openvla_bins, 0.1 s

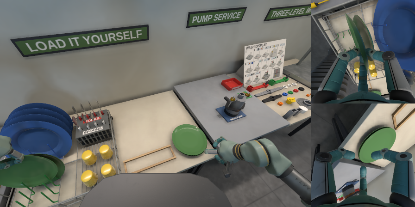R 275 232 641, -29 31 91, -50 -86 13, 43, tips 0 -29 132, 25 15 132, -25 15 133. L -509 209 478, -10 65 75, -57 -66 49, 0, tips 0 14 145, 6 2 144, -2 -2 145. Base. Head 0 46. Camera 1473, 0 -70 -72

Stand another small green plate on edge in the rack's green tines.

128 128 128 128 128 128 77 128 128 128 128 128 128 128 128 128 128 132 132 127 128 128 63 128 128 128 128 128 128 128 128 128 128 128 128 128 128
